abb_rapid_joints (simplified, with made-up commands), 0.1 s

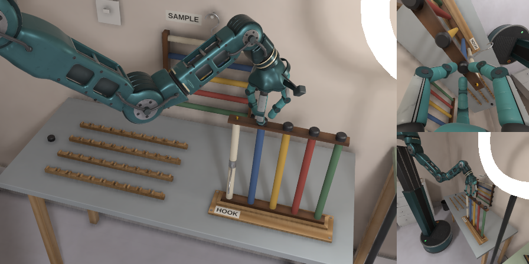R joints 13 40 82 -8 -82 -169, 618 -139 1077, 0 0 -100, -90 43 0, 25, tips 0 -21 152, 18 10 153, -18 11 152. Torso joints 806. Base. Camera -49 -744 1759, 47 61 -64, 80 -59 2
MoveAbsJ [13.0,39.7,81.9,-8.1,-82.3,-169.2], v10, fine, tool0;
g_MoveTo 24.9;
Set_thumb [0.0,-20.7,152.4];
Set_index [17.7,10.2,152.6];
Set_middle [-18.3,10.6,152.2];
Set_torso [806.1];
Set_base [0.0,0.0,0.0];

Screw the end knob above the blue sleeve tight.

MoveAbsJ [13.0,39.3,81.4,-8.2,-81.5,-169.0], v30, fine, tool0;
g_MoveTo 16.0;
Set_thumb [0.0,-16.1,152.4];
Set_index [13.9,7.3,152.5];
Set_middle [-14.5,8.7,152.2];
